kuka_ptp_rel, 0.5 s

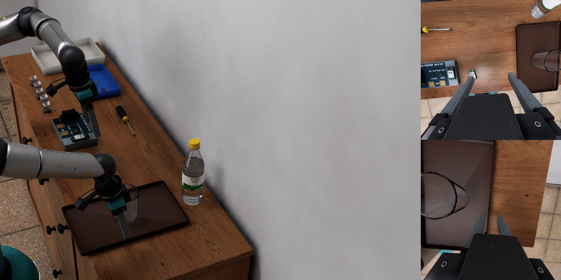R joints -25 105 1 99 98 -52 11, 369 -444 64, 21 1 -98, 0 -100 -1, 28. L joints 104 3 -94 89 95 -83 86, 394 -111 183, 17 -5 -98, 0 -100 5, 80. Torso joints 203. Camera 19 -1542 1160, 39 72 -57, 89 -45 5

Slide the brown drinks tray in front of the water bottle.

R: PTP_REL {A1 15.99, A2 0.60, A3 -5.00, A4 -7.02, A5 6.17, A6 -12.21, A7 -10.07}
R: GRIP(80.0)
L: PTP_REL {A1 0.01, A2 -0.05, A3 0.01, A4 -0.06, A5 0.01, A6 -0.02, A7 -0.02}
